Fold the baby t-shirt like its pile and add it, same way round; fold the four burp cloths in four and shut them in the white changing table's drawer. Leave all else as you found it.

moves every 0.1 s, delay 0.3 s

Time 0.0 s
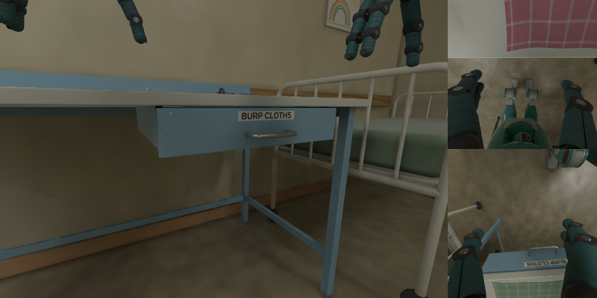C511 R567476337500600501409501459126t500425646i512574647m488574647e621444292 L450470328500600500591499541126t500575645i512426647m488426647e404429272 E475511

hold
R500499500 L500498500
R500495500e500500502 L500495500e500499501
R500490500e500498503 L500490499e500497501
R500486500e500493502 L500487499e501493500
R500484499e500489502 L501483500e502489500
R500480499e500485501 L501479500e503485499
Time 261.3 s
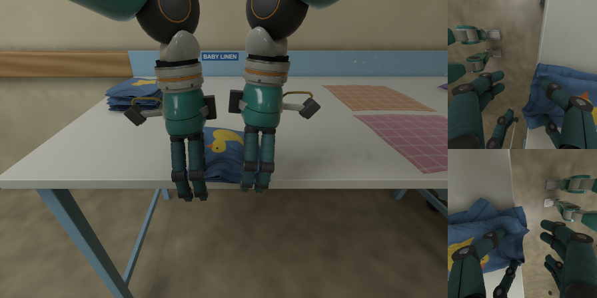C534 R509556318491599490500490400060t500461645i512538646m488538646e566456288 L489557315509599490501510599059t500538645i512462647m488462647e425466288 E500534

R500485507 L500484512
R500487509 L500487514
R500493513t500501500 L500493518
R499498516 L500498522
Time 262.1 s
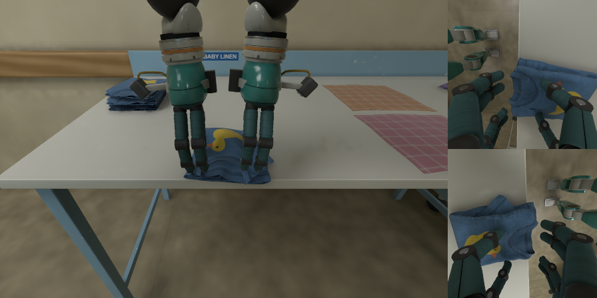C534 R509550325491599490500490401060t500461646i512538646m488538646e565455288 L489550326509599490501510599060t500539645i512462647m488462647e429465288 E500534

R500514500 L500513500
R500513500 L500513499
R500509498 L500509497
R500504495t500499500 L500504494
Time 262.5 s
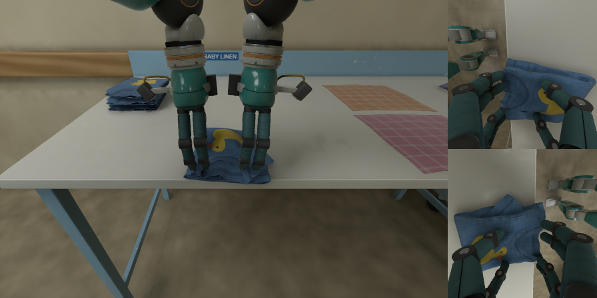C534 R509553328491599490501490401060t500461646i512538646m488538646e563459289 L489554329509599489501510599060t500539645i512462647m488462647e432469289 E500534

R501503493 L500502492
R501503492 L500501491
R501503492 L500501491t500499500
R501503492 L500501491
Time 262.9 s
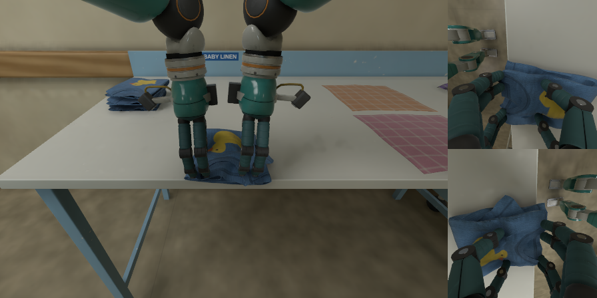C534 R509556327491599491500491400060t500460645i512538646m488538646e563461289 L489557328509599490501510600061t500540645i512462647m488462647e432470289 E500534

R501503492t500502500 L499501491
R501503492 L499501491t500498501
R500503492t500502501 L499501492
R500502493t500502501 L500501494
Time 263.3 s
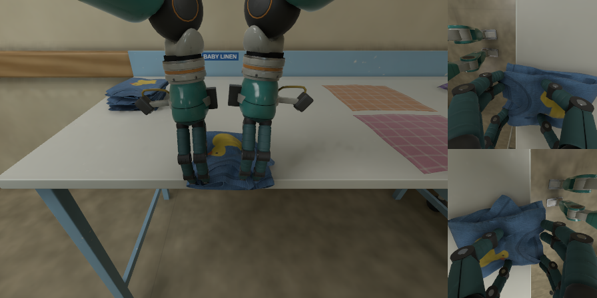C534 R509556325491599491500491400061t500459645i512538646m488538646e564459289 L489557324509599490501510600061t500540645i512462647m488462647e430469288 E500534

R501502495 L500501496
R501503497
Rt500502500 Lt500499500
Lt500499499
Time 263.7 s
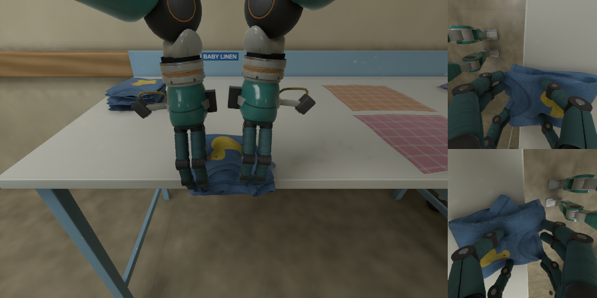C534 R509555322491599491501491400061t500460646i512538646m488538646e565458289 L489557321509599490501509600060t500539646i512462647m488462647e428468288 E500534

hold
hold
Lt500499500
hold
hold
hold
hold
hold
hold
hold
Lt500500501
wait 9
Lt500500499
hold
hold
hold
hold
hold
Lt500500501
hold
hold
hold
hold
hold
hold
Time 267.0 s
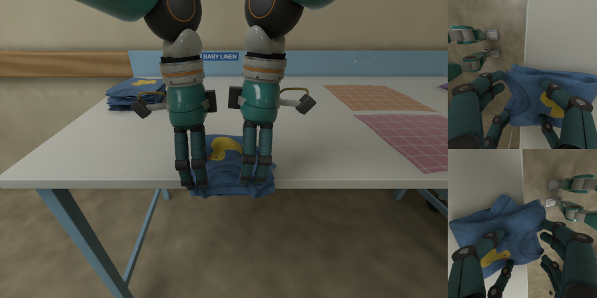C534 R509555322491599491501491400060t500461645i512538646m488538646e565458289 L489557321509599490501510600060t500539645i512462647m488462647e428468288 E500534

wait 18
Lt500500499
hold
hold
R501503495 L500501497
R501503492 L500501493t500499501
R501503491 L500501492t500499501
R501502491 L500499492
R501495493499500499500 L500493494
R500488495 L500486497
R500485497 L500483498
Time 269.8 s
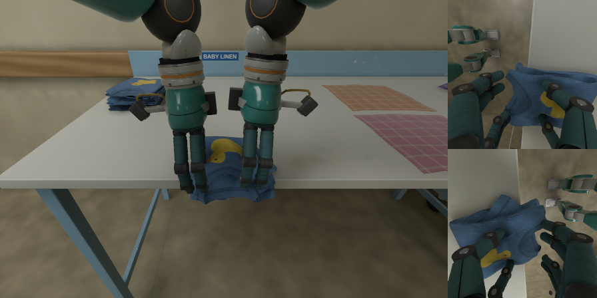C534 R509555320491599491501491400060t500461645i512538646m488538646e566457288 L489557319509599490501510600060t500539645i512462647m488462647e427468288 E500534

R501487497501500500500t500498500i500502500m500502500 L499487497501500500500t500502500i500498500m500498500
R501493494507501499500t500497500 L499494494508500500500
R502499490514501498500 L499500490515499501500t500502500
R504502485518501498500 L498502485517498501500e496479498
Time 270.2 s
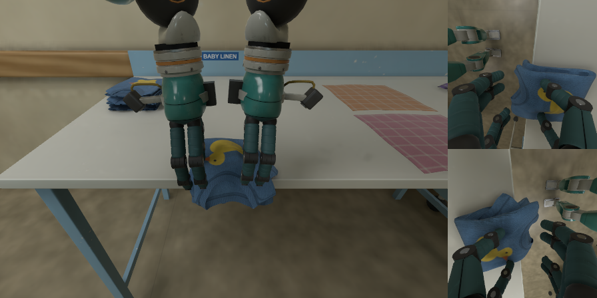C534 R509551318491599491500491400059t500462646i512538646m488538646e567453288 L489552316509599490501510600060t500539646i512462647m488462647e425464288 E500534

R505503481519501499500e485468493 L499503482517499501500
R506504480518501499500e486479495 L499504481518499501500
R505505481517501499500e493495499 L498505482518499501500
R504506484518501499500e500511503 L498505486518498501500
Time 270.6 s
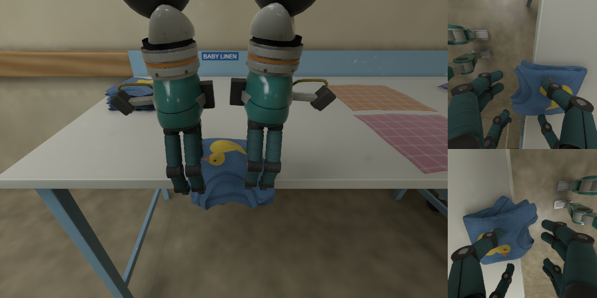C534 R510550314493599509499509400063t500459646i512539646m488539646e566442286 L488550313507599509500491600063t500541646i512461647m488461647e422457287 E500534

R502506489518501499500 L499505489517499501500
R501506494516499500500 L500505493515502501500
R501507497513495500500 L499507496513504500500
R501509498512493499500e504524505 L498509498512506500500
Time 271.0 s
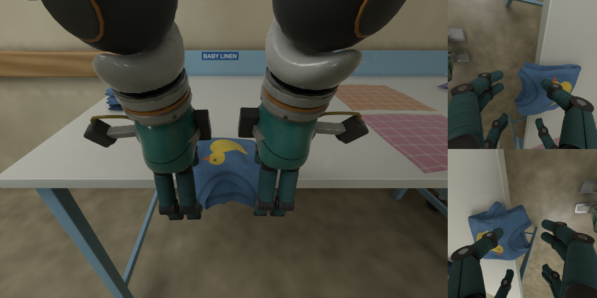C534 R513551306495594535499535406063t500459646i512539646m488539646e563438285 L487552306505594535499465594063t500541646i512460647m488461647e423454287 E500534

R501510497512494499500e508530505 L498510498512506500500
R502511497512494500500e505529504 L499511498512506500500
R502511498511494500500e498523503 L499511498511506500500
R501509499510494499500e491516503 L499509498510506500500
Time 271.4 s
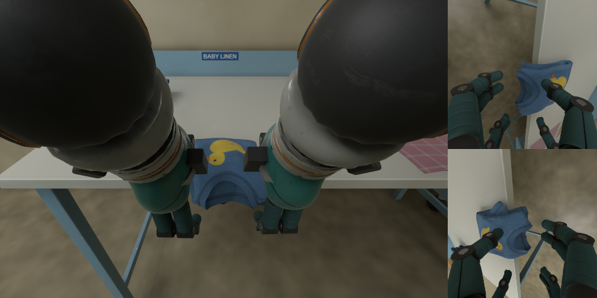C534 R514554304493584553504554416063t500459646i512539646m488539646e563447287 L487554304507584553504446584063t500541646i512460647m488461647e425461288 E500534

R501507499509495499500e489512502 L502509495508505500500e531494505
R501505499507496500500 L499507497507504501500e564466506
R501503499504498500500 L498501502505502501500e552468502
L498500502
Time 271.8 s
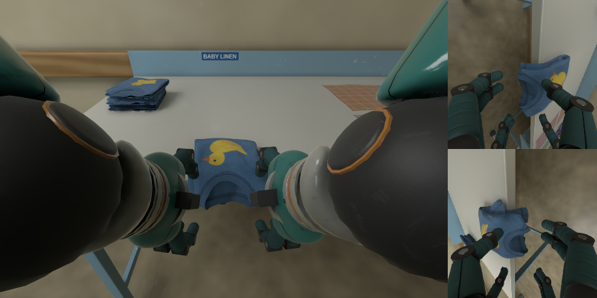C534 R514558304488574566511567426063t500459646i512539646m488539646e563457289 L486558304513574566511433573063t500541646i512460647m488461647e426468288 E500534

hold
hold
hold
hold
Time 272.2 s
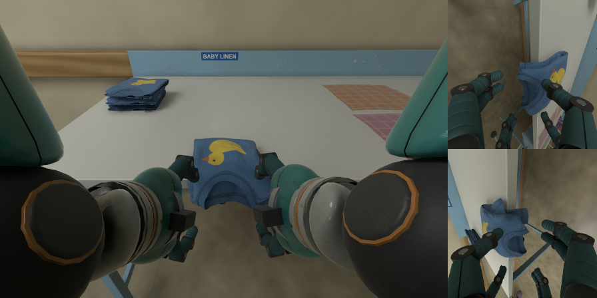C534 R514560303486570570513572432063t500459646i512539646m488539646e560460289 L486560303515569570514428568063t500541646i512460647m488461647e443459289 E500534

R501500500
L500501500
hold
hold
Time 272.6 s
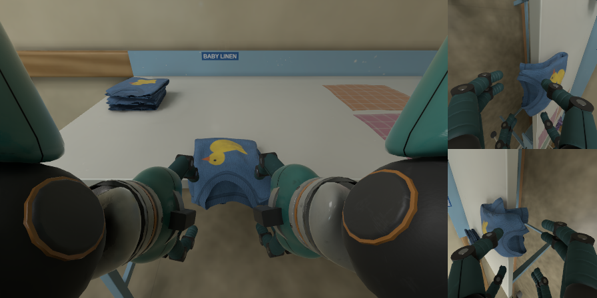C534 R514560303486570570513572431063t500459646i512539646m488539646e561460289 L486560303515570570514428568063t500541646i512460647m488461647e443459289 E500534

R500501500501500500500t500499500i500501500m500501500e496499500 Lt500501500i500499500m500499500
R500502501503501500500t500497500i500503500m500503500e485498500 L501501501502499500500t500503500i500497500m500497500e507503500
R500502502504502501500t500496500i500504500m500504500e475497499 L502503502504497500500t500504500i500496500m500496500e512508500
R501503504505503501500t500496500i500505500m500505500 L502504503505496499500t500504500i500496500m500495500
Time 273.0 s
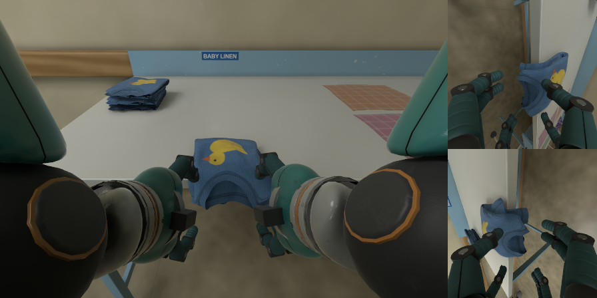C534 R514560303486570570513572431063t500459646i512539646m488539646e561460289 L486560303515570570514428568063t500541646i512460647m488461647e443459289 E500534

R501503504506504501500t500497500e489508499 L503503504506496499500t500504500i500496500
R502504503505504500500t500496500i500504500m500504500e490510499 L503503503506497499500t500504500i500496500m500496500
R501503503505503500500t500496500i500504500m500504500e491510499 L503503503505497499500t500504500i500496500m500496500
R500504504505503501500t500495500i500505500m500505500 L502505504505497499500t500504500i500495500m500496500
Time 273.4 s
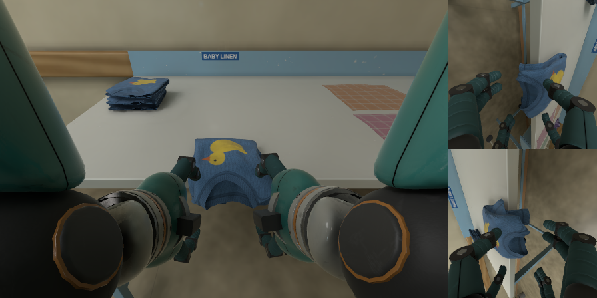C534 R514560304488566574511575435070t500456646i512543646m488543646e554460289 L487561304512566574511425565070t500544646i512457647m488457647e447462289 E500534

R500503505506503501500 L503504505505497499500t500504500m500496500e510511499
R501503506506503501500t500496500i500504500m500504500e493511499 L502504506505496500500t500504500i500496500m500495500
R500503507505503500500t500497500i500503500 L502503507505497500500t500503500i500497500
R499504512503502500500 L501503512503498499500m500498500
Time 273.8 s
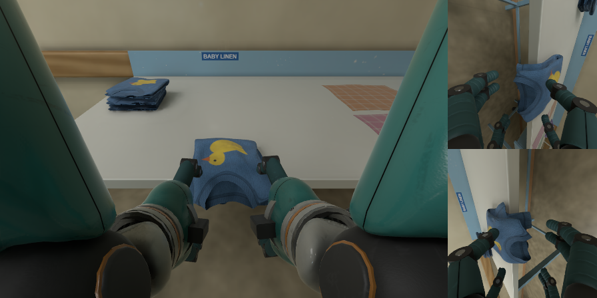C534 R515562306491560580507580441079t500451646i512548646m488548646e550465289 L488562306510560580507420559079t500549646i512452647m488452647e449468289 E500534

R499505516e500500500 L501505516e501501500
R500503521e500496500 L502504520e501497500
R499502522e501495500 L502503521e499496500
R499502520e502496500 L501501521
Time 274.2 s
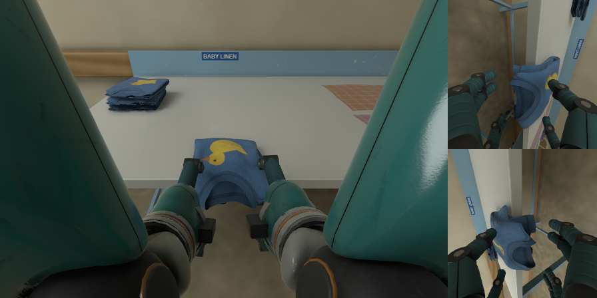C534 R515564310494554584504584446087t500447646i512551647m488551646e548469288 L489564310506554584504416554087t500553646i512449647m488448647e452471288 E500534

R499501517e502497501 L500500518
R500499514e502496501 L500499514
R500498510t500502500i500499500m500499500 L500499510t500498500i500502500m500502500
R500496506t500506500i500497500m500497500 L500497506t500495500
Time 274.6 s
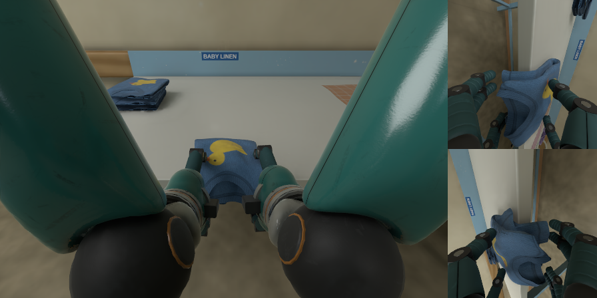C534 R515565319494554584504584446087t500447646i512552647m488551646e548467288 L489565319506554584504416554087t500553646i512448647m488448647e452470288 E500534

R500497500t500510500i500494500m500494500 L500497500t500496500i500502500m500503500
R500497497t500510500i500493501m500493501 L500496497t500499500m500501500
R500496496t500508499i500494500m500494500e505499500 L500496496t500496500i500503500m500504500
R500496496t500506500i500495500m500495500 L500496496t500498500i500504500m500505500
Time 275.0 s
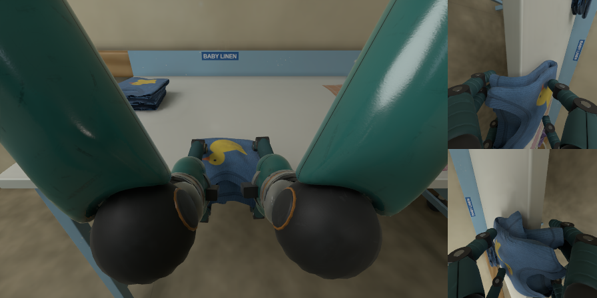C534 R514564323494554584504584446084t500449646i512551646m488551646e549466288 L489564323506554584503416554084t500551646i512450647m488449647e451468289 E500534

R500496496t500505500i500495500m500495500 L500496496t500498500i500504500m500505500e495501501
R500496496t500508499i500492499m500491499 L500496496t500498500i500504500m500505500e495502501
R500496496t500507499i500492499m500492499 L500496496t500494500i500505500m500505500
R500496496t500507499i500492499m500492499 L500495496t500498500m500505500
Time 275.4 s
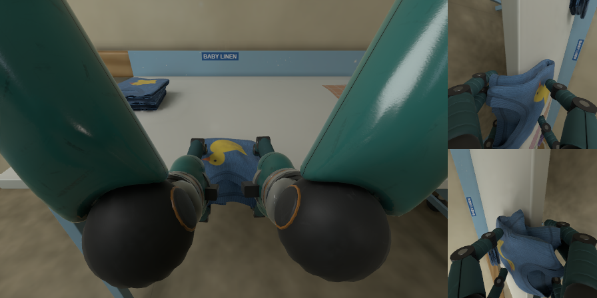C534 R515562322494554584504584446066t500460645i512543647m488543647e551465289 L489563322506554584503416554078t500547646i512452647m488453647e451467289 E500534

R500497496t500504500i500494500m500495500e505501500 L500497495t500495500i500505500m500505500
R500497495i500495500m500496500e506502500 L500497495t500496500i500505500m500505500
R501498495 L500497496t500496500i500505500m500505500
R500499497 Lt500499500i500500499m500501500
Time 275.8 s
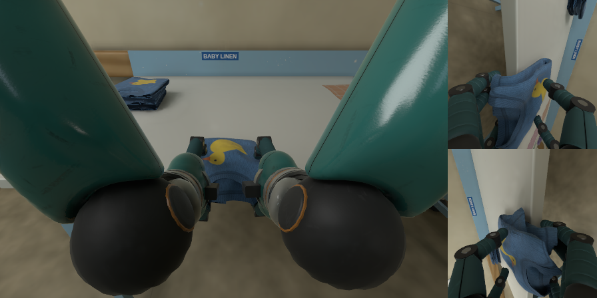C534 R515561320494554584504584446050t500468645i512536646m488535646e551464289 L489561320506554584504416554069t500543646i512457647m488458647e449466289 E500534

Lt500496500i500503500m500503500
Lt500497500m500501500
Rm500499501 Li500503500m500503500
Lm500501500
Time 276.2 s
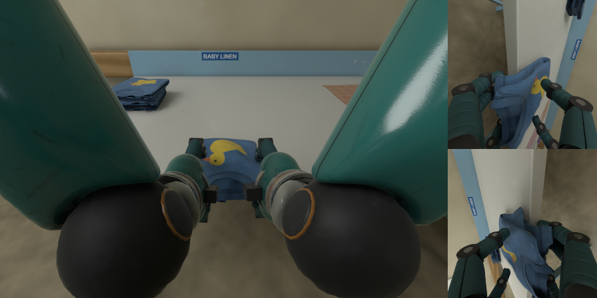C534 R515560318494554584504584446044t500470645i512532646m488531646e552464289 L489560318506554584503416554060t500540646i512462647m488463647e449466289 E500534

hold
Rt500500501 L499500500
R499500501
L499500500
R500500500i500499501
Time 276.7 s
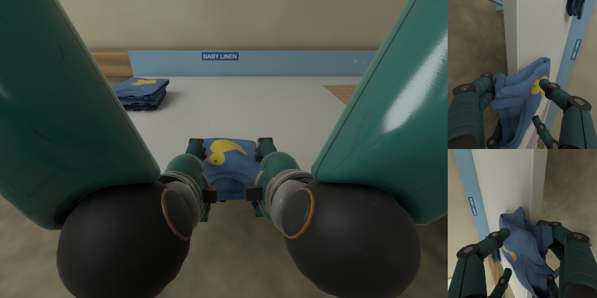C534 R515560318494554584504584446044t500470645i512531646m488531647e552464289 L489560318506554584503416554056t500537646i512464646m488465647e449466289 E500534

hold
Rm500499500
R500499499i500499500 Lt500498500i500501500m500501500
R500498498t500498500i500501500m500501500 L500498499t500494499i500504500m500504499
R500497497t500499500i500499500m500500499 L500497498t500495500i500505500m500505500
R500497496m500500499e504500501 L500496498t500496500i500505500
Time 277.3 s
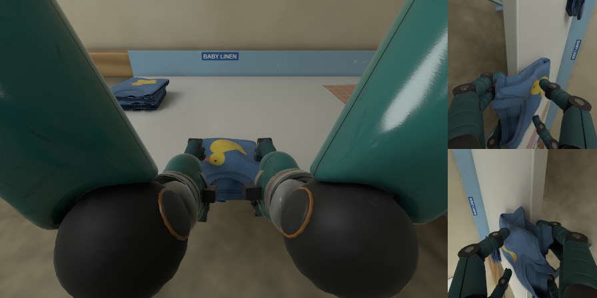C534 R514560319494554584504584446043t500470646i512531647m488530647e552464289 L489560318506554584503416554055t500537646i512464646m488465647e449466289 E500534

R500497496t500502500m500498500e506501501 L500497498t500495500i500505500m500505500
R501498497t500506499i500496499m500496500 L500497499t500499500i500501500m500501500
R500497498t500505500i500494500 L500497499t500496499i500503499m500503499
R500498498m500496500 L500499498t500497500i500503500m500503500
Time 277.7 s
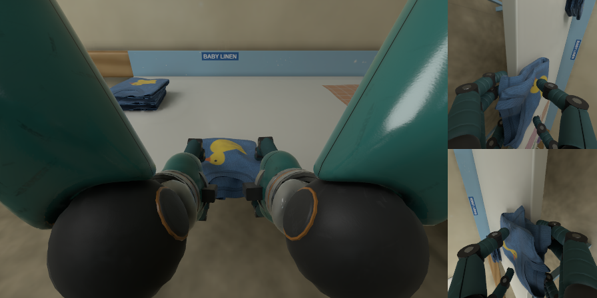C534 R514558317494554584504584446044t500469646i512530647m488530646e553464289 L489559318506554584503416554046t500532645i512468647m488469647e449465289 E500534

R500499498t500504500i500495500m500496500 L500499498t500496500i500504500m500504500
R500500498i500496500m500496500 L500499498t500496500i500504500m500504500
R500500498t500505500i500495500m500496500 L500499498t500496500i500504500m500504500
R500500498i500496500m500496500 Lt500496500i500504500m500504500
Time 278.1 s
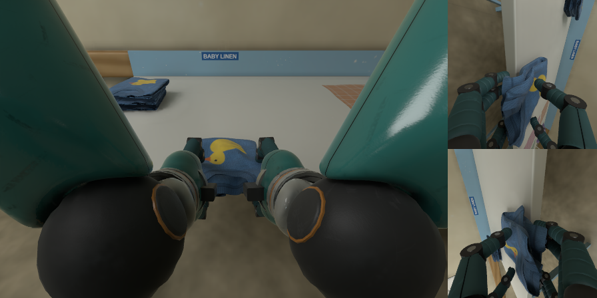C534 R515557316494554584504584446035t500474645i512525647m488526646e554464289 L489558317506554584503416554039t500528645i512472646m488472646e449464289 E500534

Rt500504500i500495500m500496500 L500500499t500496500i500504500m500504500
R500500498t500504500i500496500m500496500 L500500499t500496500i500504500m500504500
R500501498t500505500i500495500m500496500 L500501498t500496500i500504500m500504500
Rt500505500i500495500m500496500 L500502498t500496500i500504500m500504500
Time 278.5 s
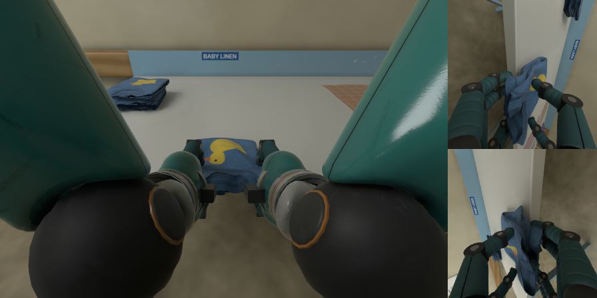C534 R515557315494554584504584446025t500479645i512520647m488522646e554464289 L489557316506554584503416554030t500523645i512476646m488477646e449464289 E500534

R500501499t500505500i500495500m500496500 Lt500496500i500504500m500504500
R500501499t500505500i500495500m500496500 L500501499t500496500i500504500m500504500
R500502499t500505500i500495500m500496500 L500501499t500496500i500504500m500504500
Rt500505500i500494500m500495500 L500501499t500496500i500504500m500504500
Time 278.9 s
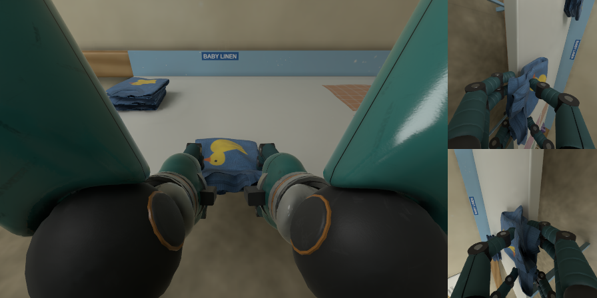C534 R515557315494554584504584446015t500484645i512515647m488518646e554464289 L489558315506554584503416554020t500518645i512481646m488481646e449465289 E500534

Rt500505500i500494500m500495500 Lt500496500i500504500m500505500
Rt500506499i500493499m500494500 Lt500496500i500504500m500505500
Rt500502499i500492499m500494500 Lt500496500i500504500m500505500
Ri500491498m500493499 Lt500495500i500505500m500505500
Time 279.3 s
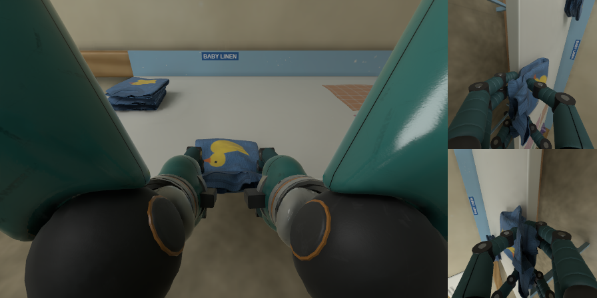C534 R515558314494554584504584446007t500488646i512511647m488514647e554465289 L489558315506554584503416554011t500514645i512485646m488485646e449465289 E500534

Ri500496498m500491498 Lt500494500i500505500m500506500
Rm500491498 Lt500496499i500506499m500507499
Lt500499499i500507499m500508499
Rt500505498i500496498m500496498 Li500507499m500504498
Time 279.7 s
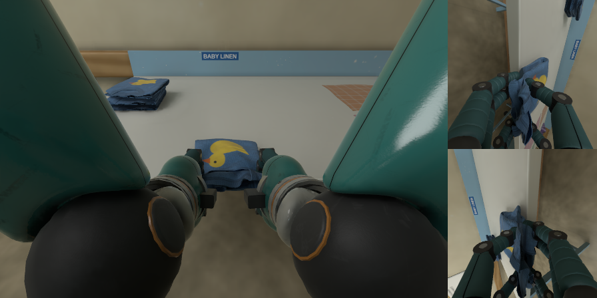C534 R515558314494554584504584446005t500487647i512507649m488511648e554465289 L489558315506554584503416554006t500511646i512489647m488489647e449465289 E500534

Rt500509496i500493497m500494497 Li500507499
Rt500512495i500490496m500492496 Li500508499
Rt500513495i500489496m500490496 Lt500494498i500504498m500505498
Ri500490496 Lt500491497i500505497m500507498
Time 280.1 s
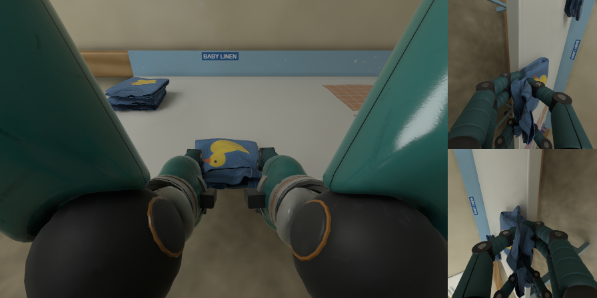C534 R515558314494554584504584446005t500486647i512508648m488508648e554465289 L489558315506554584503416554005t500513647i512492648m488491648e449465289 E500534

Lt500488495i500508496m500510497
Lt500487495i500509496m500510496
hold
Lt500488495
R500498500 L500499500
R500491500499501500500e508494500 L500491501
R500483501498501500500e516490500 L500483501499500501500
R500479502498500500500 L500478501
R500478502 L500477501498500500500e495476499
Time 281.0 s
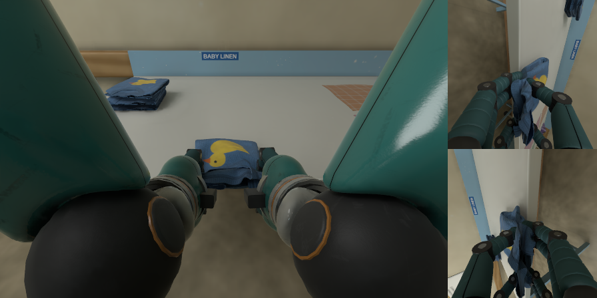C534 R515558314494554584504584446004t500487647i512507648m488509648e554464289 L489558315506554584503416554003t500512647i512493648m488492648e449465289 E500534

R499476502499500500500 L500476501498500500500e495474498
R500475502498500500500 L499476501498500500500e495474497
R500476503498500500500 L500476502
R500477504498500500500 L500476503498500500500
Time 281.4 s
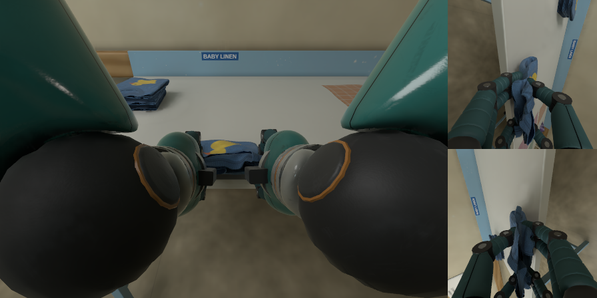C534 R515549315494556583504583444004t500487647i512507648m488509648e559458289 L489549316506556583504417556003t500512647i512493648m488492648e447457289 E500534

R500477505498500500500 L500476504497500501500
R500476506497501500500e508473493 L500476506497500501500e492473493
R500475509497501500500e507471492 L500476508497500500500e492473492
R500475511497500500500e509472491 L499475510497500500500e490473491
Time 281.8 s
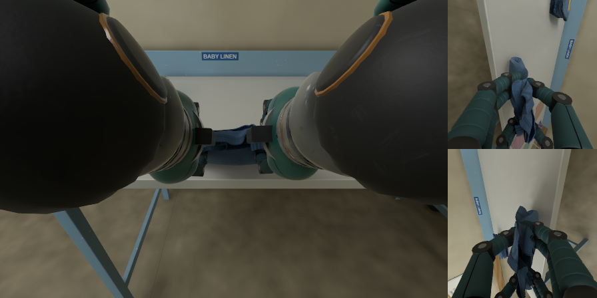C534 R515539316494558581504581442004t500487647i512507648m488509648e563447287 L489539316506558581504419558003t500512647i512493648m488492648e444446287 E500534

R500477512496500500500 L499477512497500501500e490476491
R500477513496500500500 L500478514497500500500e490478490
R501480514497500500500 L501481515497500500500
R501484515497500500500 L501484516497500500500
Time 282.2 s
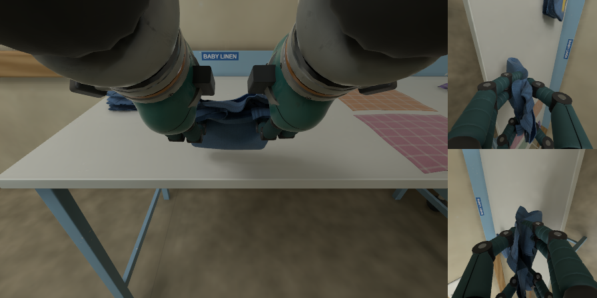C534 R515528320495562579504579439004t500487647i512507648m488509648e566436284 L489528319506562578504421562003t500512647i512493648m488492648e440434284 E500534

R500489517 L500488517
R500491520 L499490519499500500500
R500493522 L500493522e499496498
R500493524e498496499 L500493525e502497499
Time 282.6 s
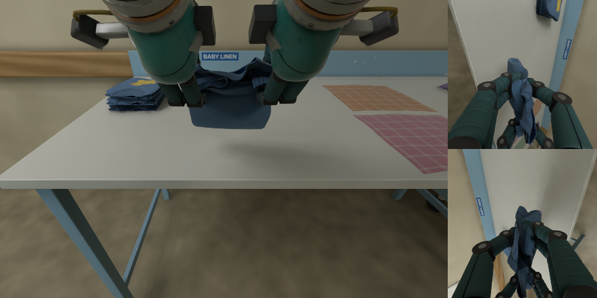C534 R515520326495566575504576435004t500487647i512507648m488509648e570428280 L489520326506565576505424565003t500512647i512493648m488492648e436426280 E500534

R501493526 L500494526
R500494528 L500494528
R500494529 L500494529
R501496528e494502501 L501495528e505502501
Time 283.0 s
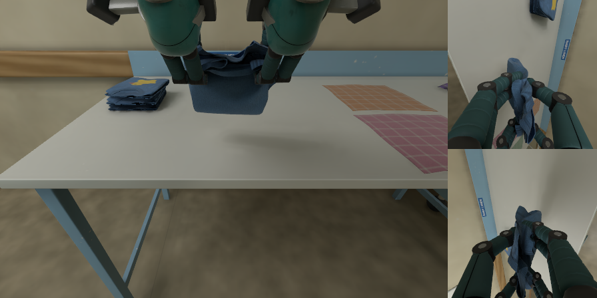C534 R515516335494566575504575434004t500487647i512507648m488509648e571426279 L489516335506566575505425566003t500512647i512493648m488492648e435424279 E500534

R501496528 L501496527e507502501
R500494527 L500495527e506503502
R500497523 L499497524
R500497520 L500496521
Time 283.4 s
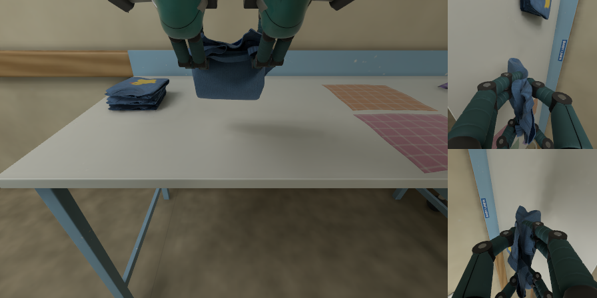C534 R515514348495566575504575434004t500487647i512507648m488509648e570427280 L489514348506566575505425566003t500512647i512493648m488492648e436425280 E500534

R500496512 L501497512
R500499504
hold
hold
